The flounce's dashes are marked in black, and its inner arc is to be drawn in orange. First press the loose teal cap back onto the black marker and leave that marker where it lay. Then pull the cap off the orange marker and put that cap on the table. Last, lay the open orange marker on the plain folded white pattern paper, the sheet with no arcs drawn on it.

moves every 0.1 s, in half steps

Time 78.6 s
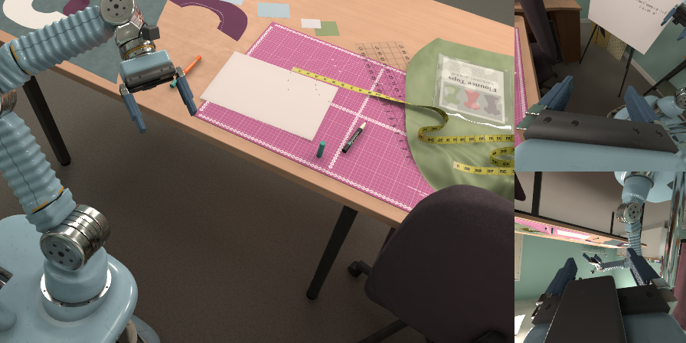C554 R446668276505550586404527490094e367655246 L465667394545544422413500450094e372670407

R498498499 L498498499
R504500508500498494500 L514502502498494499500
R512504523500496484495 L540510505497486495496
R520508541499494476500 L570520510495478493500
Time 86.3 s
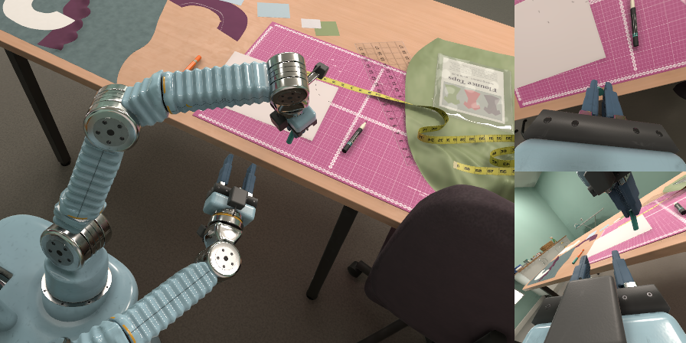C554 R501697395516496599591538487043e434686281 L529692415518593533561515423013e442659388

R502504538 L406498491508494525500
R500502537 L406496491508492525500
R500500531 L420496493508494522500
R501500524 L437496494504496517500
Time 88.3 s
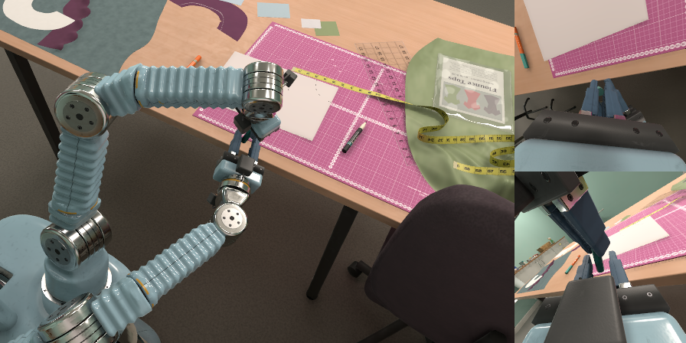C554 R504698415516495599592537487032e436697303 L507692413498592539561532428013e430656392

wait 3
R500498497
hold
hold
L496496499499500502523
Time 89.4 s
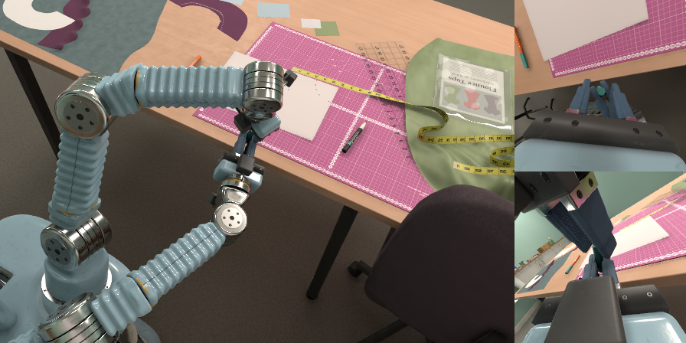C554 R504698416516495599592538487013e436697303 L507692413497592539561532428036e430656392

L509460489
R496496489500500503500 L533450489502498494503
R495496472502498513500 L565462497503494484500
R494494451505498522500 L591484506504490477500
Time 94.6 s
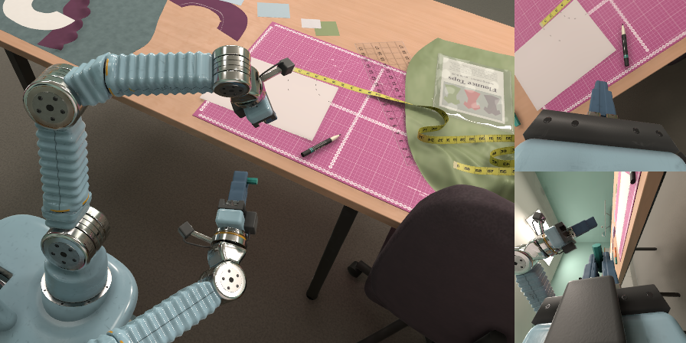C554 R502695385513493599516599505013e433684277 L516690421538586534533522408000e416655395

hold
hold
L500496500500500500514
L514500496498496496509
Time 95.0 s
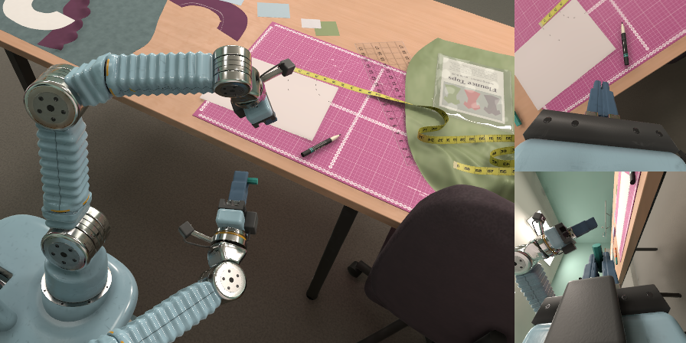C554 R502695385513493599516599505013e433684277 L517690420537586534533522408009e416655395

L532506493495490490521
L549512492490484487500
L560512491490482484528
L566514490489480483500
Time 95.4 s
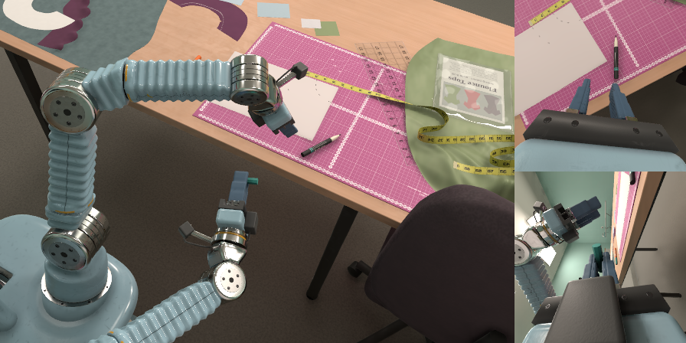C554 R502695385513493599516599505013e433684277 L528693419541585533546512412037e423656394

L563514490489480483508
L553512493490484484500
L539506494493488489503
L527502496496492492500
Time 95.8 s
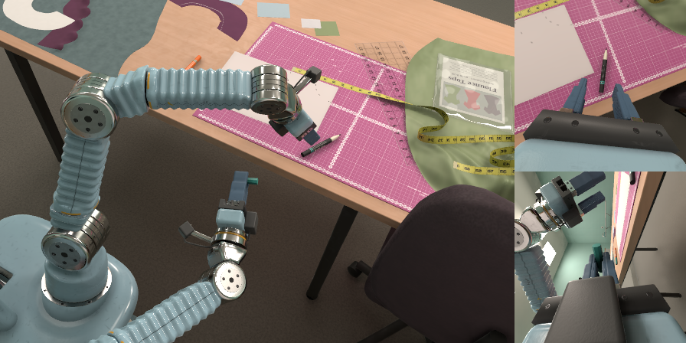C554 R502695385513493599516599505013e433684277 L539696417545583533556502417048e432657392

L517500496497496495500
L507498498498498496500
hold
hold
hold
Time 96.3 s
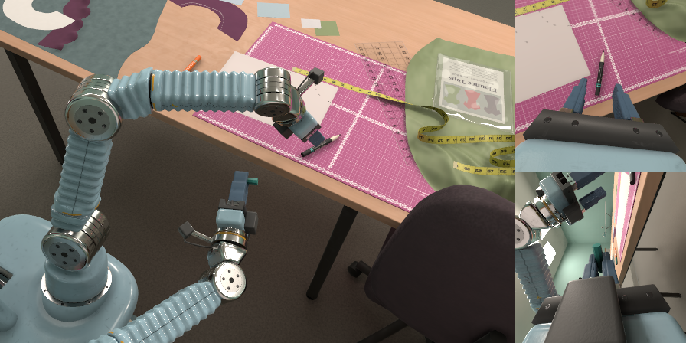C554 R502695385513493599516599505013e433684277 L541696417547582532557500418048e434657392

L506514505500498500497
L517532511500498500493
L526548516500498500500
L526552516500498500496
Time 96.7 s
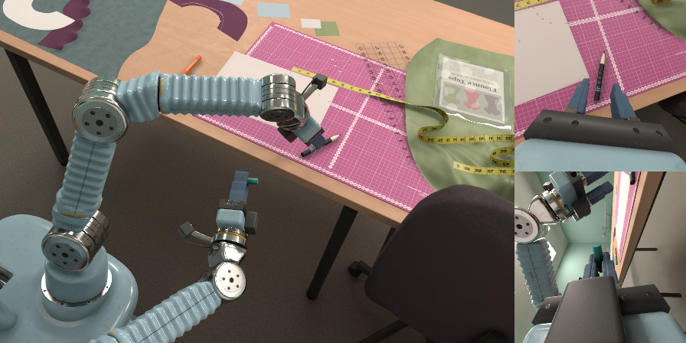C554 R502695385513493599516599505013e433684277 L544702419546582533558500419041e437658391

L520548514
L514536509
L506524505
L505516504
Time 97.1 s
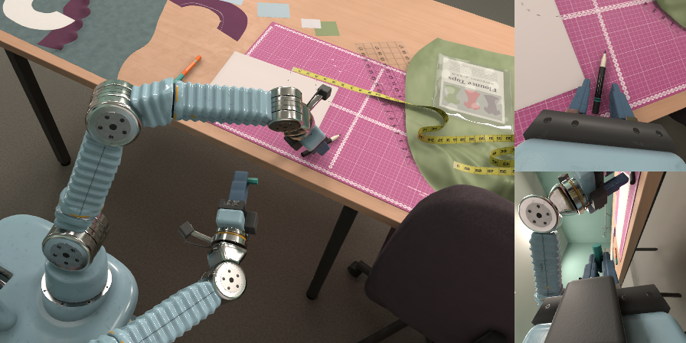C554 R502695385513493599516599505013e433684277 L548712421546583533559500419037e441660391

L500506503
L500500500500500500497
hold
L498496499500500500466
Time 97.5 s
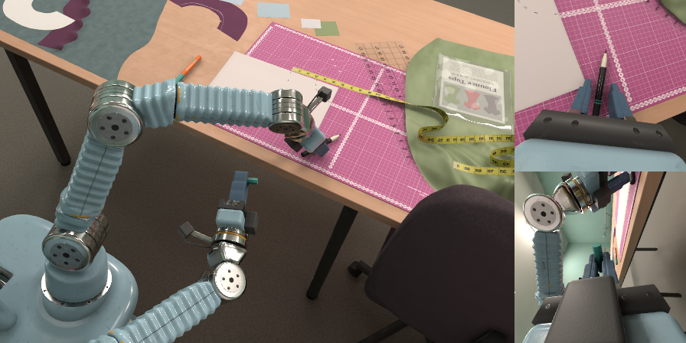C554 R502695385513493599516599505013e433684277 L548713422546583533559500419034e442660391

hold
hold
hold
hold
hold
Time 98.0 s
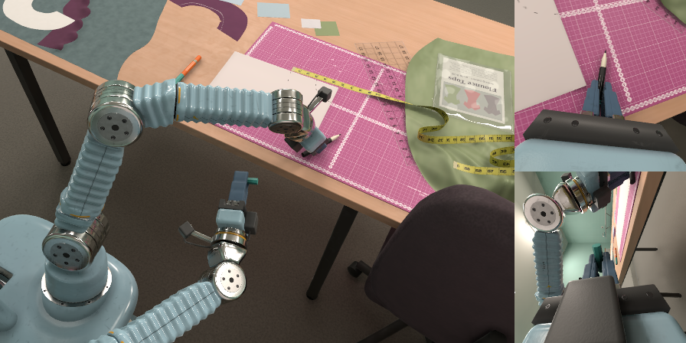C554 R502695385513493599516599505013e433684277 L548713422546583533559500419011e442660391

L490470497
L477442493500502500500
L454424490503510503500
L432424490506518508500
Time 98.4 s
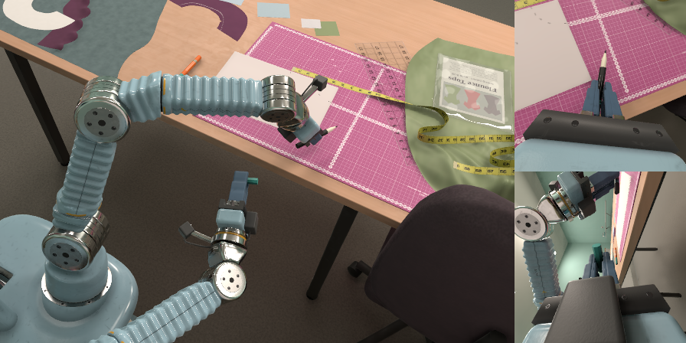C554 R502695385513493599516599505013e433684277 L542702420546583532555502416011e437658392

L414438490510524513500
L404456492510530516500
L399468493510532516500
R497496503 L397472492511534517500
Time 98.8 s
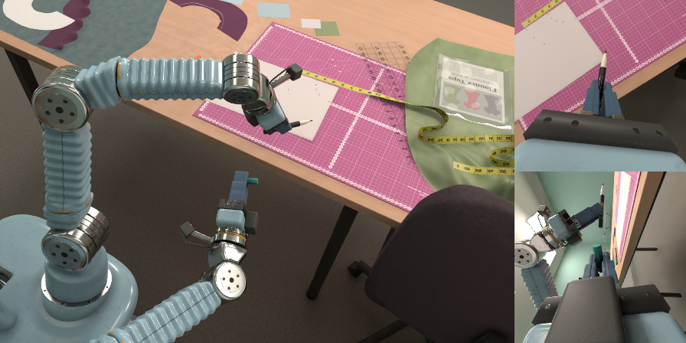C554 R502695385513493599516599505013e433684277 L525694419545585529538512408011e419655395

R500496521501500508500 L399474493510532519500
R504496545503498518500 L397474494510532519500
R506496568505498525500 L399474493510534519500
R507494582507498532500 L397472492511534517500
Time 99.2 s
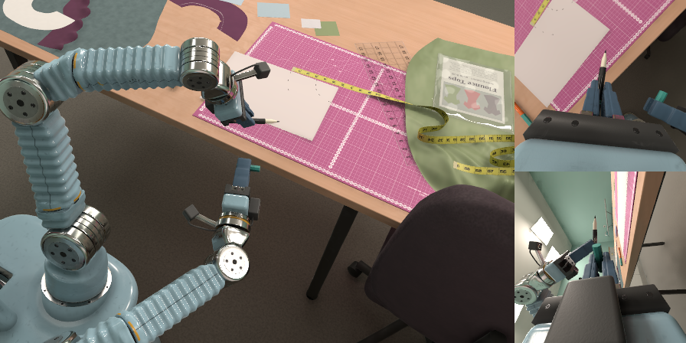C554 R503695395512492599502600507013e435687284 L502688417540588526510524403011e402657398

R508494590507498535500 L397472492511534517500
R507494587507498535500 L400474494510532519500
R509494573505498528500 L419484494507526516500
R506494555505500522500 L441494495505520512500
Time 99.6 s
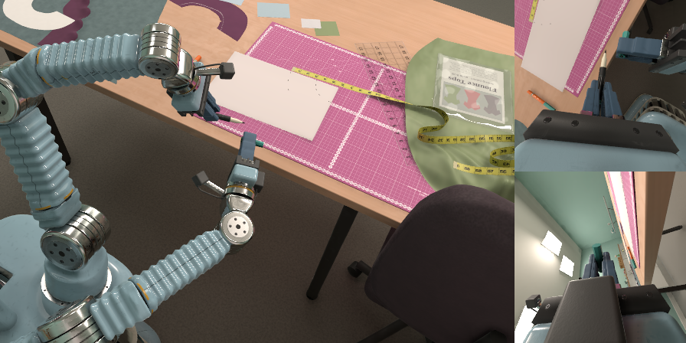C554 R505695411511492599481598511013e436696302 L485685416536590524489530405011e389661401

R503496537504500514500 L468506494505512507500
R499494523504500508500 L488512495502506504500
R500496513502500504500 L500510497
hold
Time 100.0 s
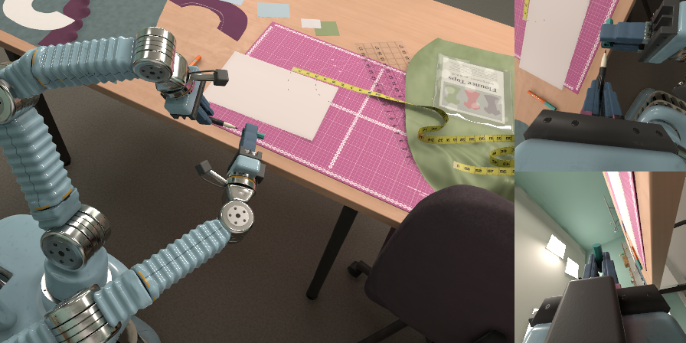C554 R506695417512491599473596512013e436701308 L481687416534591523482531407011e386662402

hold
hold
R496490499
R494486500500500503500
R490486499
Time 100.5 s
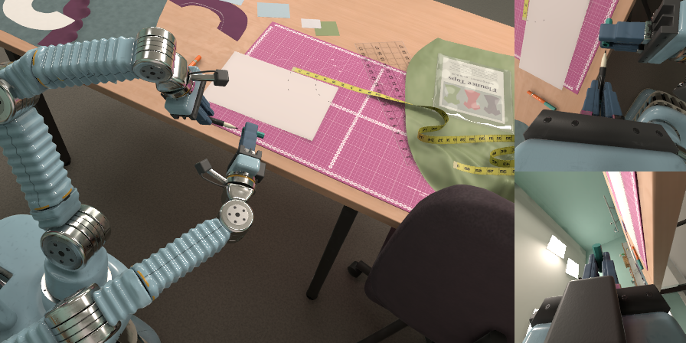C554 R505693417512491599472595512013e436701309 L481687416534591523482531407011e386662402

R484490500
R479490500
R473488501
R470488501
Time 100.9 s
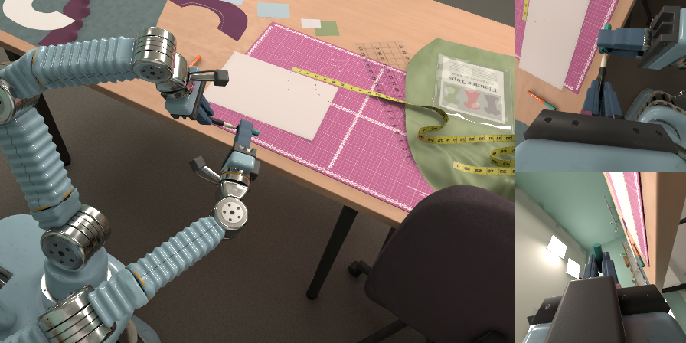C554 R502692418512491599472595513013e435696306 L481687416534591523482531407011e386662402

R469488503
R472488502 L497498500
R466486503501498498500
R469486503
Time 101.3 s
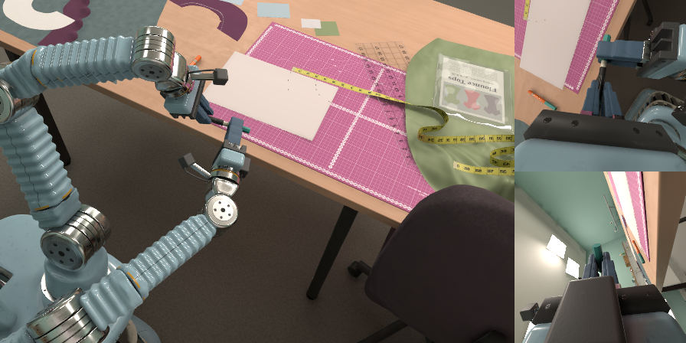C554 R497691418513491599473595513013e433692302 L481687416535591523482531407011e386662402

R477488502
R482490500
R480490502
R482488503
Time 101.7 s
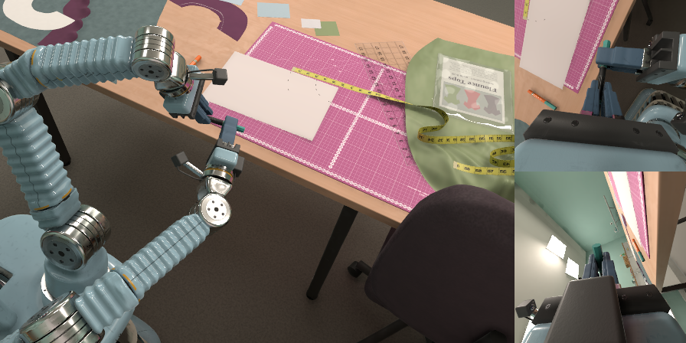C554 R494690418514491599473595512013e433689300 L481686416534591523482531407011e386662402

R482488503
L504502498501500498500
hold
R492490504
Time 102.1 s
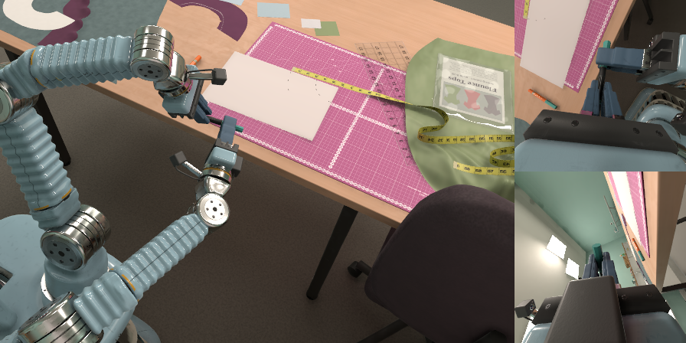C554 R493690418514491599473595512013e432689300 L480686416534591524482531407011e386662402

R497492503
R502494501
R504496501
hold
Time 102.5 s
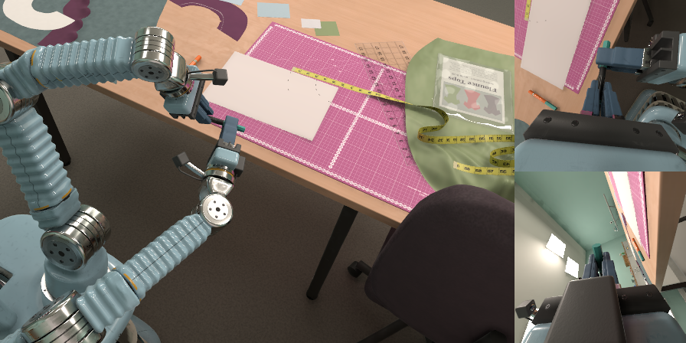C554 R495690418512491599473595512013e433690301 L481687416535591524482532407011e386662402

hold
R500494500
hold
R497496500500500500500
L497500497
hold
R498496499
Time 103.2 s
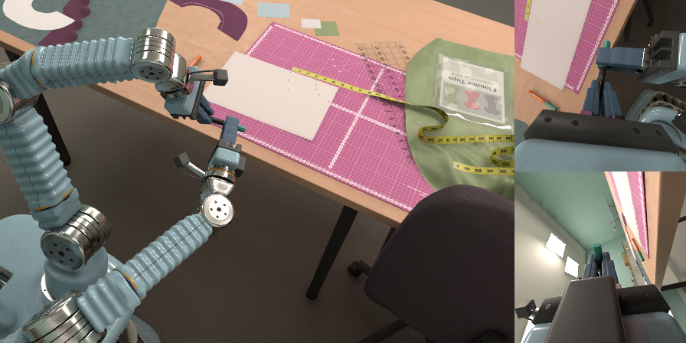C554 R495691418512491599473596512013e433691301 L481687416535591524483532407011e386662402

R498496499500500500524
hold
hold
hold
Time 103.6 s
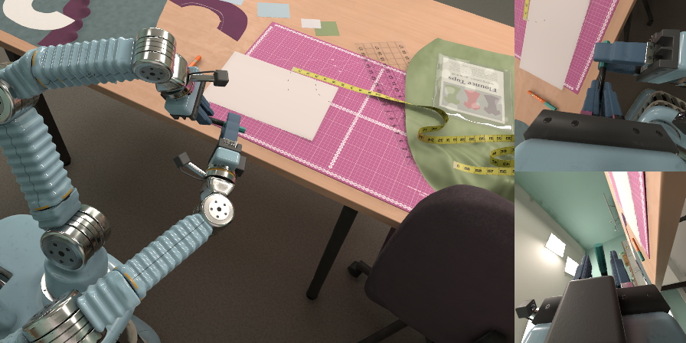C554 R495690418512491599473596512037e433691302 L481687416534591524482531407011e386662402

R497498497
R496498481
R495498454500500500504 L500496500
R492502425501500498500 L516500500500494497500
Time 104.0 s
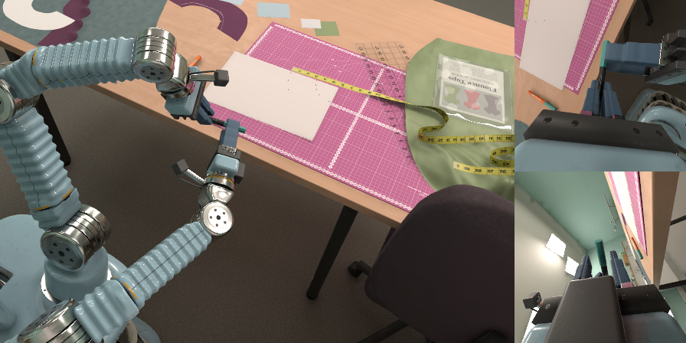C554 R494691412512491599473596512041e433689297 L482687416535591524482531407011e386662402

R491508406501496496500 L539504504498486493500
R491510399501492493500 L563508509495476490500
R496512397501488490500 L580510510495468488500
R497514395500488487500 L588512511496466486500
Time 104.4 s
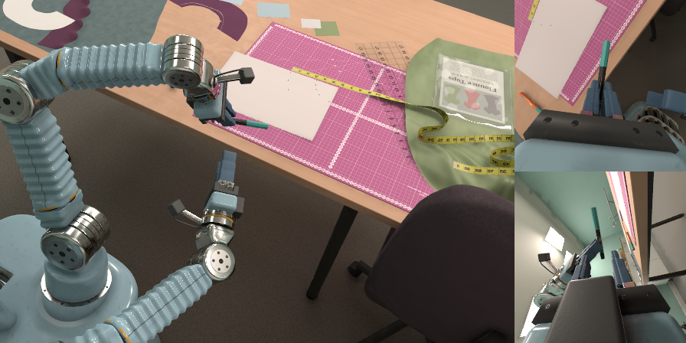C554 R493694391507489599478597512041e433684279 L496690418535590527502528404011e396658400

R497514398500488487500 L590512511496466486500
R497510411500488487500 L589512512494466485500
R497508429501490490500 L590512511494464485500
R496506452500492494500 L590510511496464483500
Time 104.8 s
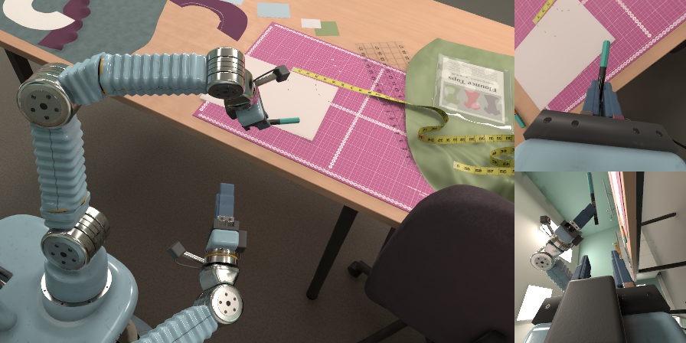C554 R493696374499488599484598512041e433684268 L515693420536587533529523407011e413655396

R497504469500494497500 L590510511496466483500
R497500485500496497500 L591512514494466485500
R498498490 L591512514494464485500
L589512512494464485500
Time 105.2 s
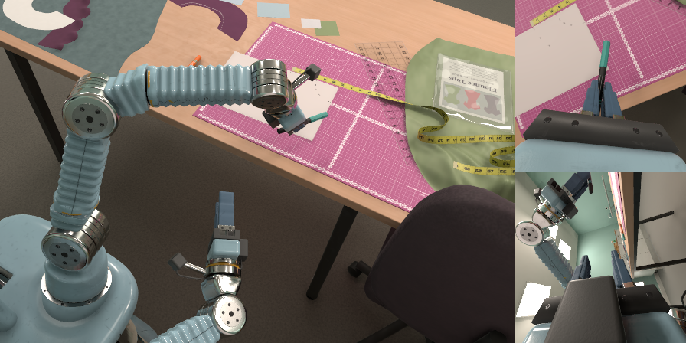C554 R493697371497489599485598511041e433684266 L534696423535585538553515417011e432657392

L588510511494466485500
L590512511496466486500
L590512511497466485500
L592518512497466485500
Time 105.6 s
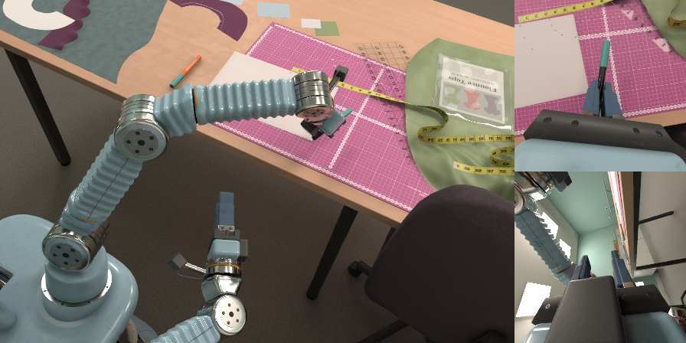C554 R493697371497489599485598511041e433684265 L553700425533584543573506432011e453664388

L589524515496468486500
L574536515496476489500
L552542513498488493500
L533536510
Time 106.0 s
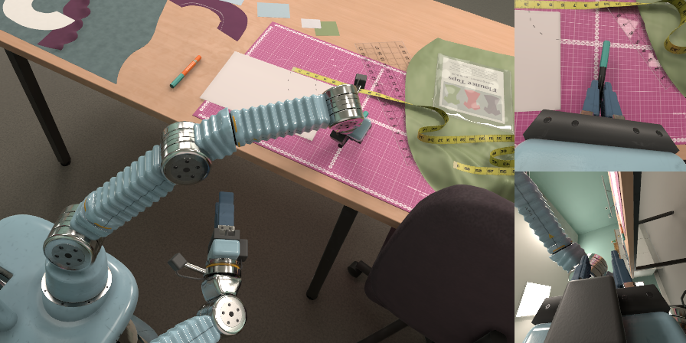C554 R493697371497489599485598511041e433684265 L568708428532583546582500443011e472679385

L520528507501498498500
L512518505
L506512502500500500523
L502506501
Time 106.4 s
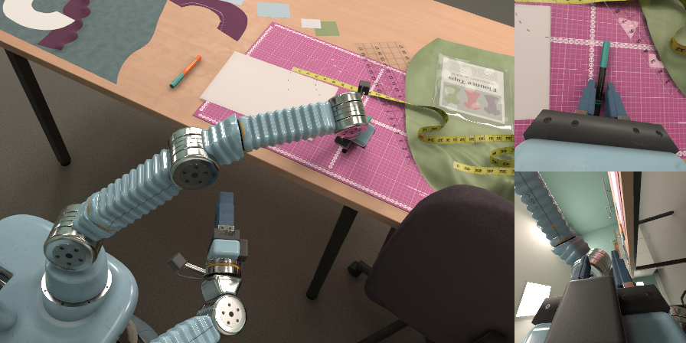C554 R493697371497489599485598511041e433684265 L570712429531583546583500444021e476683385

hold
hold
hold
hold
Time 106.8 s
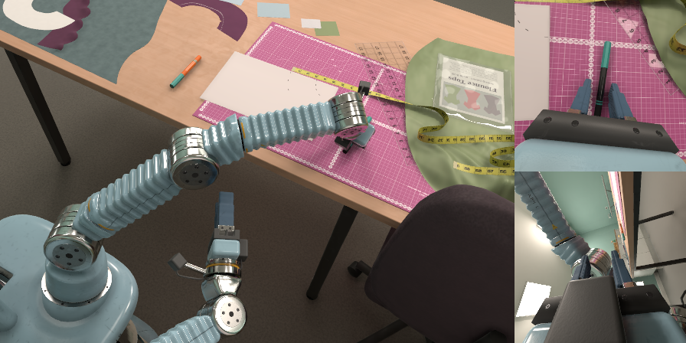C554 R493697371497489599485598511041e433684265 L570713429531583546582500443034e476683385

L484474494501500498503
L468450491500500500506
L443434493
L425436502497498500500
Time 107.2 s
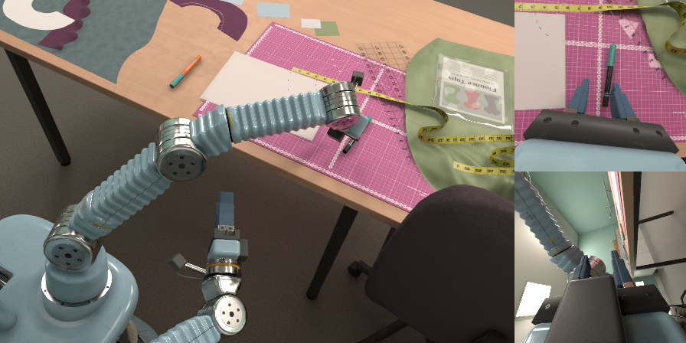C554 R493697371497489599485598511041e433684265 L563703428532583546582500443040e470677385

L408448516496498502500
L400470528495496503500
L399486535495496503500
L397490539495496503503
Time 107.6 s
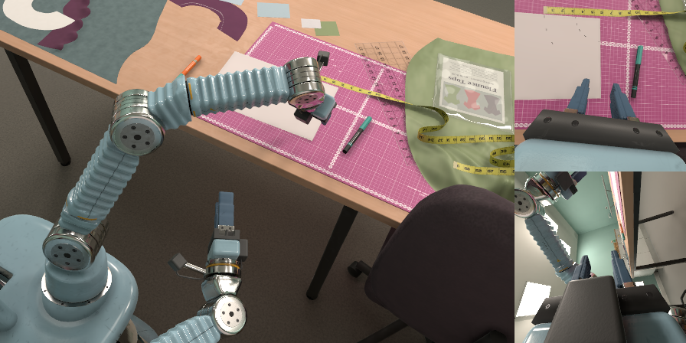C554 R493697371497489599485598511041e433684266 L543698435530585544584499445040e451664390

L397492541495496503500
L398492540493496505500
L398492540
L398492540496498505500
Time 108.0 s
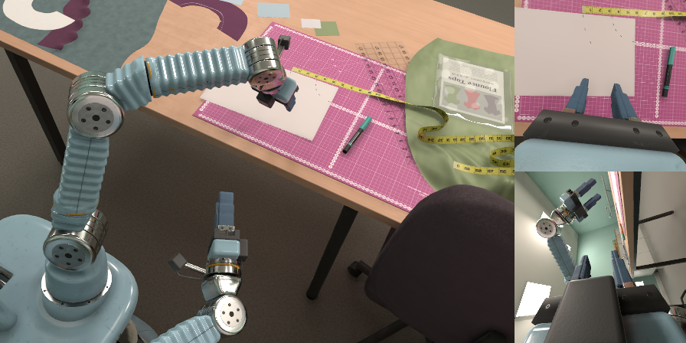C554 R493697371497489599485598511041e433684266 L521697443527587542585499447043e432657394

L398492540493496505500
L398494540493496505503
L397492541495496503500
L397492541495496503500e439494495
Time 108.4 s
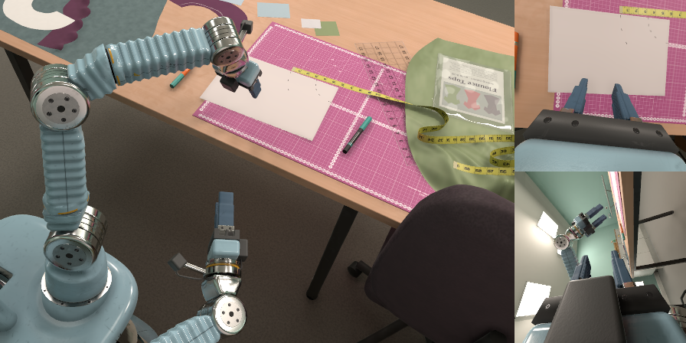C554 R493697371497489599485598511041e433684266 L500697452524589539586499449046e416655395

L398492540493496505500
L398492540496496505500
L400492538495496503500
L398492540495496503500
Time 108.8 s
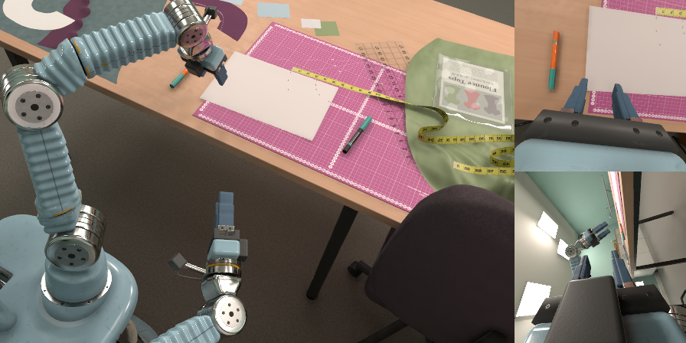C554 R493697371497489599485598511041e433684266 L480696460521591536587499452046e404655394

L397494541495496503500
L401492540495496503503
L416492531496496505500e461510512
L435494524497498503500e463514519
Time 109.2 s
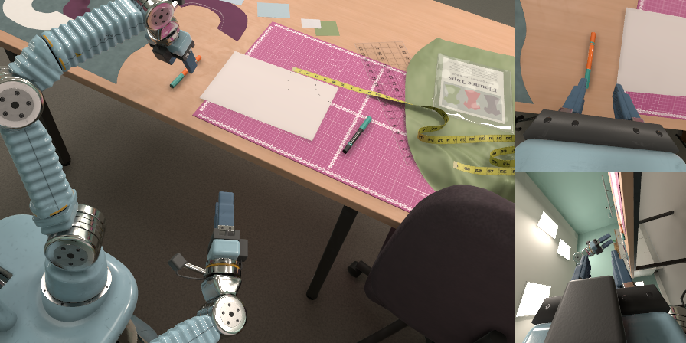C554 R493697371497489599485598511041e433684266 L461695468518593533589500454049e394656394

L457496516e477510515
L473496511499498502500
L483496504
hold
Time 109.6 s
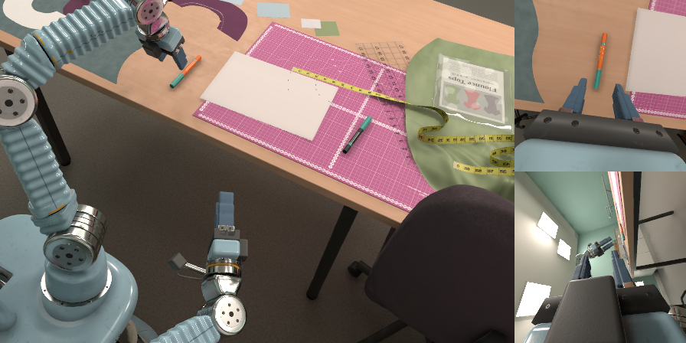C554 R493697371497489599485598511041e433684266 L456695470517593532589500454049e390658396

hold
L497496500
hold
hold
L500518506500500500497
